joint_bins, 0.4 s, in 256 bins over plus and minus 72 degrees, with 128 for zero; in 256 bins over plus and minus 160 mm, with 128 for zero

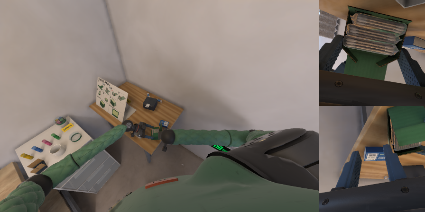R joints 10 50 -57 136 3 -92 86, 464 -217 952, 47 -17 -87, 34 94 0, 36. L joints 36 29 -74 98 94 -49 -68, 544 -134 903, -29 -79 -54, 94 -34 0, 86. Torso joints 942. Base. Camera 133 -32 1700, 62 -25 -75, -38 -93 0

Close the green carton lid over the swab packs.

123 132 137 125 137 159 135 83 128 128 128 128 128 128 128 186 128 128 128 128
